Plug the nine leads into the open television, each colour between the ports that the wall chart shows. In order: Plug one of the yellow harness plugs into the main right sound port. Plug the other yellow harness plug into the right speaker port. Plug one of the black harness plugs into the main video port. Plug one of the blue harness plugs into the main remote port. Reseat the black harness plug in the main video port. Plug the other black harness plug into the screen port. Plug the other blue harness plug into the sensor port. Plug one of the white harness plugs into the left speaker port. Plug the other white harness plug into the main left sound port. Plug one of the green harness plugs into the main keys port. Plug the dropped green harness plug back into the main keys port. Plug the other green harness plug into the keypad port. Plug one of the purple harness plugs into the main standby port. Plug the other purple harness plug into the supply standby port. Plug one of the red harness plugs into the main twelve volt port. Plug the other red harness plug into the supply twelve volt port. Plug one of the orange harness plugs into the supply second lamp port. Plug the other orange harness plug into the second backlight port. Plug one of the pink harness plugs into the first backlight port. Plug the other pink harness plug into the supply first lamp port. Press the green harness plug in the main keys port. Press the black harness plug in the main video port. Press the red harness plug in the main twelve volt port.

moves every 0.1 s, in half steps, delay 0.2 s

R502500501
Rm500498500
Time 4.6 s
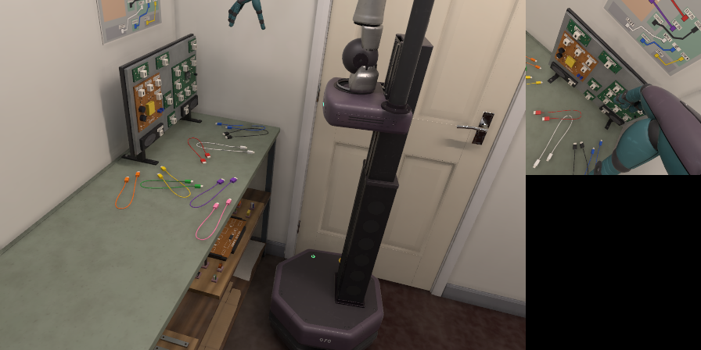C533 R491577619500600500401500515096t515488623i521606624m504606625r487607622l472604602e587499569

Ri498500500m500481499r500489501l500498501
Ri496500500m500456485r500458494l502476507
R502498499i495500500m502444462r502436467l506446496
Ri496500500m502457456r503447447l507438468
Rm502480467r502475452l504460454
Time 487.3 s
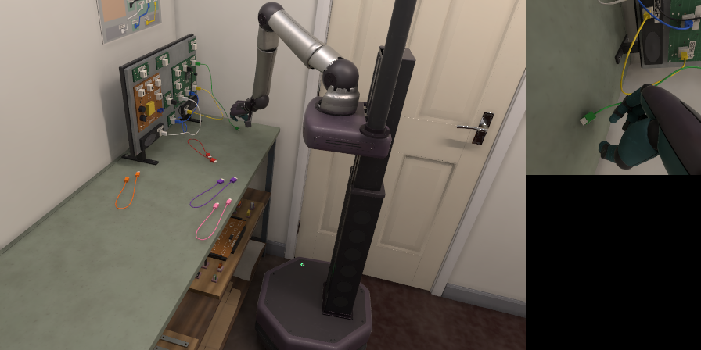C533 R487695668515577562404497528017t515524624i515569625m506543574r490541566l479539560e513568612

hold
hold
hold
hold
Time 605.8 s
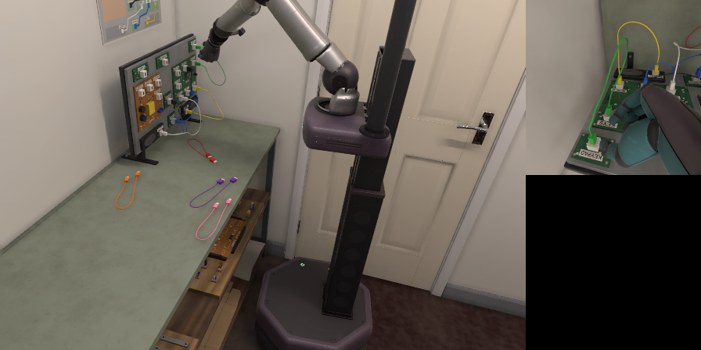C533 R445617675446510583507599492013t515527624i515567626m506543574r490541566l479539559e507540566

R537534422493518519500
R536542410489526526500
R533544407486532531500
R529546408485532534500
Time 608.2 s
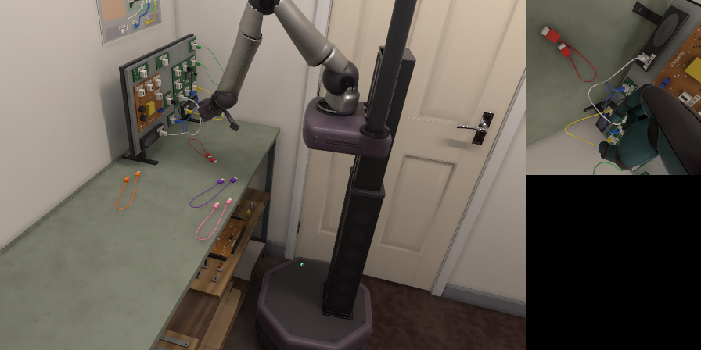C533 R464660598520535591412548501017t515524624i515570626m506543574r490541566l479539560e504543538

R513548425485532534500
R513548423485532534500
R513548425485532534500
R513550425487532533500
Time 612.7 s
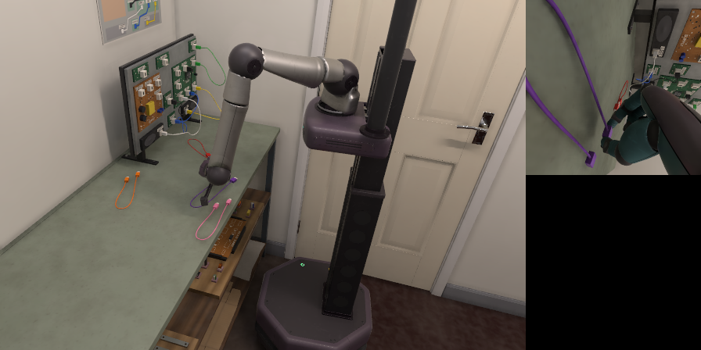C533 R472699551541562567416497554006t515531624i516560626m507543569r491540561l480539555e495580513

hold
R503478518t501509497i501490497m500501499
R504454534499498498500t501512497i501487496m500501498r500501498l500501499
R506424557500492487500t501512496l500501498e506424540
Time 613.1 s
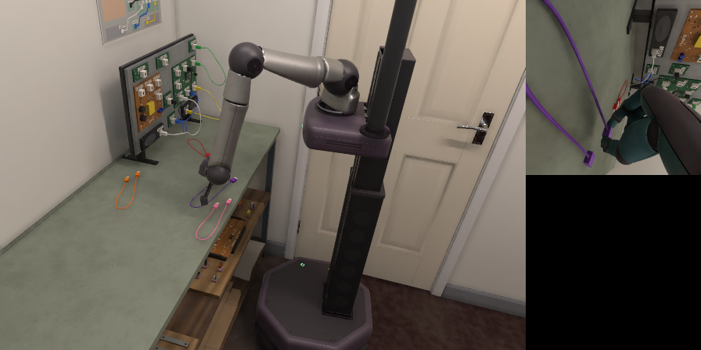C533 R472699551541562567416497554006t515531624i516560626m507544566r490541559l479540554e495579513

R510404570499486475500t501513497i502487496m500501498r500501498e511404557
R513396580500482466500t501513496r500501498e516394568
R516394583501478460500m500500498
R516400581503476460500t502514496i503486495
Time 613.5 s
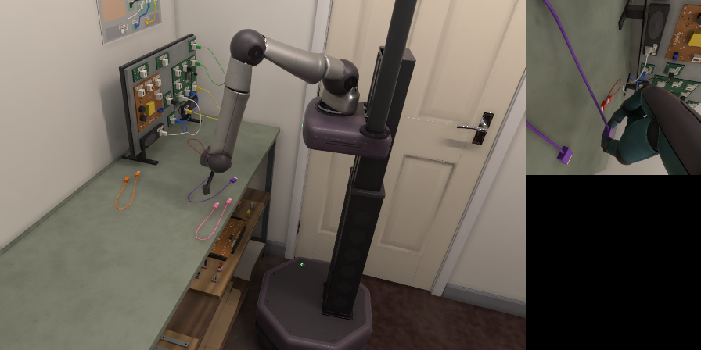C533 R473687559543558569414504550006t514532624i516560626m507545564r490542557l478541552e496565521

R515406579502472458500t502517495i503483494
R513412578503472460500t501514496i502485495l500501499
R513418578501470460500t501512496i501487495
R510422576503470461500
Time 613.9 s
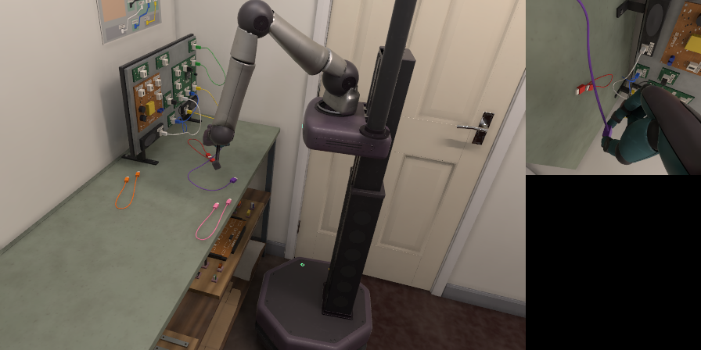C533 R475671572545548576411524538005t514532624i516560626m507545563r490543556l478541551e501550531

R508428575503470461500t502512496
R507432571504468463500t502513496i502488496
R505436572504468463500
R502442570504466463500
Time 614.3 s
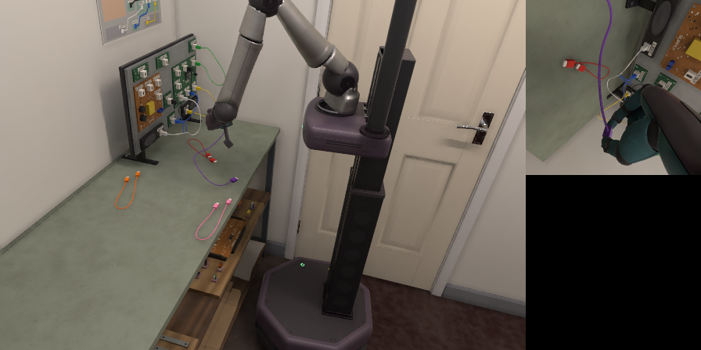C533 R476658584541537583413543523005t514532624i516559625m507545563r490543556l478542551e508539539

R498446570504466465500
R495452568504464465500
R493456567507464467500t502514496i502486496
R490462566507464467500
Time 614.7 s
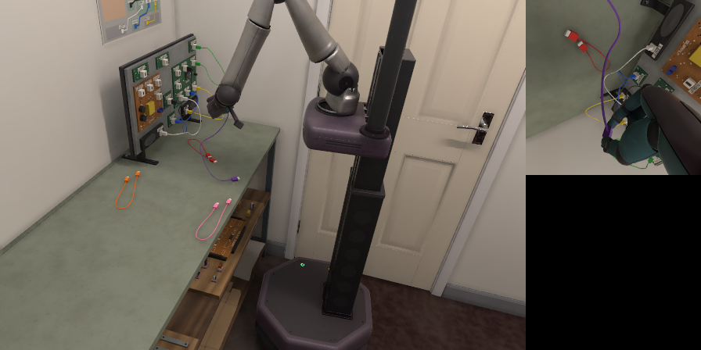C533 R475648596531528591420560508005t514532624i516559626m507545563r490543556l478542551e515532546

R486468565507464469500t502513496i502487496
R482474564507464469500
R479478563510462470500t502515495i503484494
R474484560510462470500t501513496i502486495e500498529
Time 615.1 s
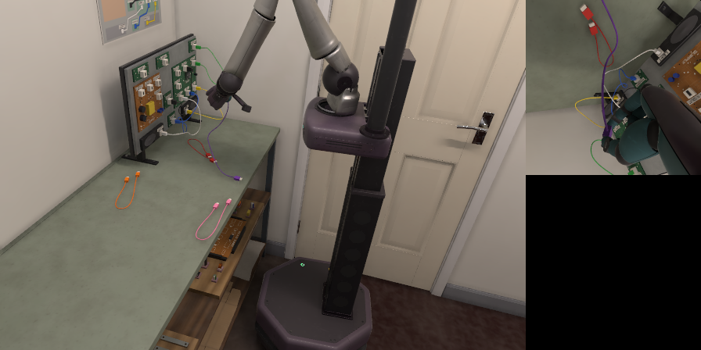C533 R473642607516520597432574496005t514532624i515560626m507545562r490543556l478542551e518529551

R470490559510462472500t502515495i503485494
R465496558510462472500t502513497i502488496
R461502560512460471500t502514496i503486495
R459506558513460473500t502517495i502483494
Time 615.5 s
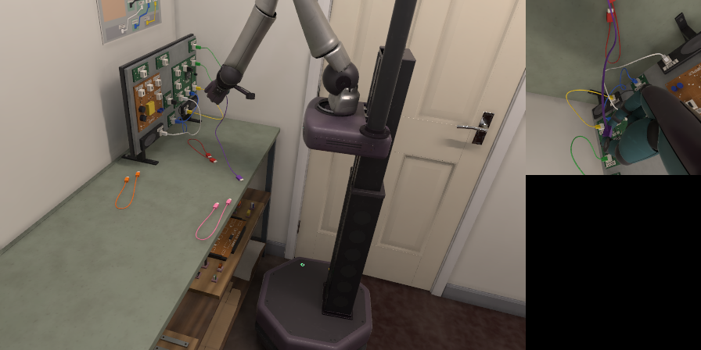C533 R468640616499514599448584488005t514532624i516559626m507545562r490543556l478542551e518529555

R455510557515460473500t502519493i502481492
R451516554515460473500t503522492i503478491
R448518555515460475500t503520493i504480492
R443522555515462475500t503521492i504478491
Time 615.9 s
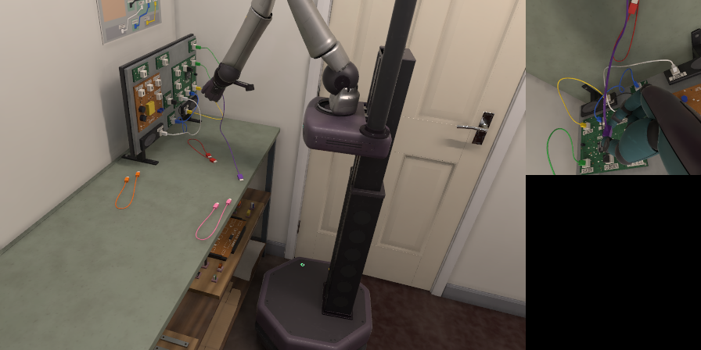C533 R459640626479508597465592484005t514532624i515559626m507545562r490543556l478542551e514533558

R441526553515462475500t503524491i504476490
R440526549516464476500t504526490i504473488
R443526546515466479500
R447524539513468481500
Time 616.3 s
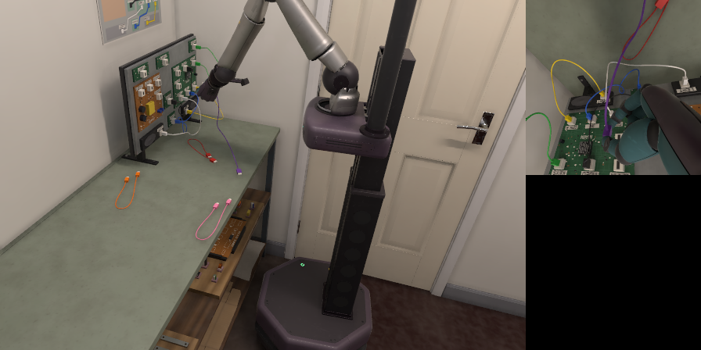C533 R449644634459504591482598487004t514533624i518559626m507545562r490543556l478542551e507539563

R450522536512472484500t505526489
R451520531509478487500t504520493i504481492r500501499
R450518528508484491500t503512497i502488496
R452512523
